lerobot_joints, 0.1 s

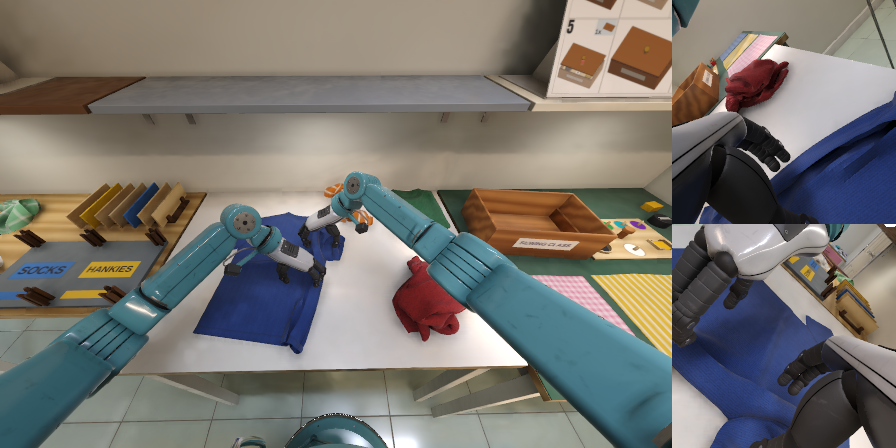R joints 68 -2 -51 42 72 -69 -59, 575 35 829, -1 0 -100, 7 100 0, 63, tips 15 8 124, 21 86 125, 4 86 125. L joints 46 25 -43 92 73 -82 -53, 456 83 826, 0 0 -100, 9 100 0, 62, tips 15 -8 125, 21 -85 126, 4 -85 125. Torso joints 284. Base. Head -1 46. Camera 158 -1 1340, 70 -1 -72, -2 -100 0
{"right_j1.pos": 67.9, "right_j2.pos": -2.2, "right_j3.pos": -50.9, "right_j4.pos": 42.0, "right_j5.pos": 72.5, "right_j6.pos": -68.8, "right_j7.pos": -58.9, "right_grip.pos": 65, "right_thumb_x.pos": 15.0, "right_thumb_y.pos": 7.9, "right_thumb_z.pos": 124.3, "right_index_x.pos": 21.3, "right_index_y.pos": 85.5, "right_index_z.pos": 125.3, "right_middle_x.pos": 4.0, "right_middle_y.pos": 85.6, "right_middle_z.pos": 125.2, "left_j1.pos": 45.9, "left_j2.pos": 25.1, "left_j3.pos": -43.0, "left_j4.pos": 92.5, "left_j5.pos": 72.7, "left_j6.pos": -81.8, "left_j7.pos": -52.5, "left_grip.pos": 64, "left_thumb_x.pos": 15.3, "left_thumb_y.pos": -8.4, "left_thumb_z.pos": 124.5, "left_index_x.pos": 20.9, "left_index_y.pos": -85.3, "left_index_z.pos": 125.7, "left_middle_x.pos": 4.0, "left_middle_y.pos": -85.1, "left_middle_z.pos": 125.4, "t1.pos": 284.0, "forward.pos": 0.0, "left.pos": 0.0, "turn_left.pos": 0.0, "pan.pos": -1.0, "tilt.pos": 45.9}

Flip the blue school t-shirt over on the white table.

{"right_j1.pos": 70.1, "right_j2.pos": -4.2, "right_j3.pos": -55.0, "right_j4.pos": 35.5, "right_j5.pos": 77.6, "right_j6.pos": -66.2, "right_j7.pos": -63.2, "right_grip.pos": 66, "right_thumb_x.pos": 15.1, "right_thumb_y.pos": 7.8, "right_thumb_z.pos": 124.3, "right_index_x.pos": 21.2, "right_index_y.pos": 86.0, "right_index_z.pos": 125.3, "right_middle_x.pos": 4.1, "right_middle_y.pos": 86.0, "right_middle_z.pos": 125.2, "left_j1.pos": 46.3, "left_j2.pos": 23.7, "left_j3.pos": -43.9, "left_j4.pos": 90.0, "left_j5.pos": 72.6, "left_j6.pos": -81.5, "left_j7.pos": -54.8, "left_grip.pos": 65, "left_thumb_x.pos": 15.3, "left_thumb_y.pos": -8.2, "left_thumb_z.pos": 124.5, "left_index_x.pos": 20.8, "left_index_y.pos": -85.7, "left_index_z.pos": 125.9, "left_middle_x.pos": 4.1, "left_middle_y.pos": -85.3, "left_middle_z.pos": 125.4, "t1.pos": 284.3, "forward.pos": 0.0, "left.pos": 0.1, "turn_left.pos": 0.0, "pan.pos": -1.0, "tilt.pos": 45.9}
